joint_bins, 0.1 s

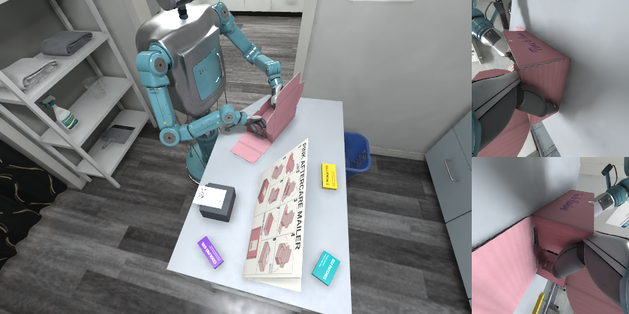R joints 17 24 -36 114 14 -49 -57, 501 -95 23, 80 -16 -58, 14 99 -8, 0, tips 14 37 123, 20 50 124, 5 47 123. L joints 28 29 -37 108 38 -56 -71, 520 112 23, 75 8 -66, 6 98 18, 12, tips 14 -41 124, 21 -69 124, 4 -67 124. Torso joints 331. Base. Camera 786 -758 833, -35 48 -81, 86 50 -8

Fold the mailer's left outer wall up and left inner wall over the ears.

129 128 129 131 127 127 129 0 128 128 128 128 128 128 128 128 128 134 127 129 131 131 115 134 0 128 128 128 128 128 128 128 128 128 128 128 128 128
